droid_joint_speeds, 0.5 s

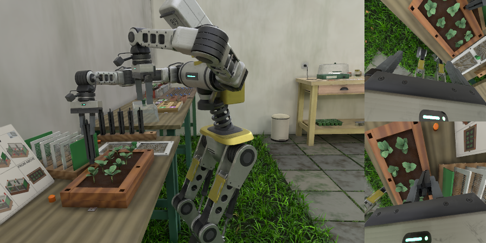R joints 90 10 -85 59 -91 84 -10, 569 -16 203, 9 15 -98, 85 -52 0, 26. L joints 117 42 -92 110 -66 98 -110, 376 146 333, 0 0 -100, 0 -100 0, 110. Torso joints 396. Base. Camera 627 1017 457, -40 -89 -23, -91 42 -5

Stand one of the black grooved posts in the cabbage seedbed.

[-0.07, 0.01, -0.03, 0.02, -0.04, -0.07, 0.00, 1.00, 0.00, 0.00, 0.00, 0.00, 0.00, 0.00, 0.00, 0.00, 0.000, 0.000, 0.000, 0.000]
